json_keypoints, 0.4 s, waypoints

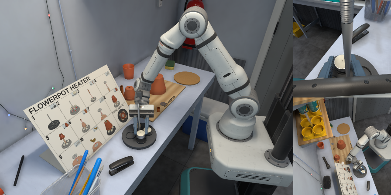R 486 124 862, -10 84 -53, 99 12 1, 36. Camera 366 763 1500, 12 -81 -57, -99 -15 0
{"arm": {"points": [497.8, 22.6, 925.8, 457.6, 120.3, 862.2, 513.6, 127.3, 862.6]}}

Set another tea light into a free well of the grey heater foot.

{"arm": {"points": [496.2, 27.6, 906.0, 457.8, 125.5, 842.6, 510.1, 132.1, 842.8]}}
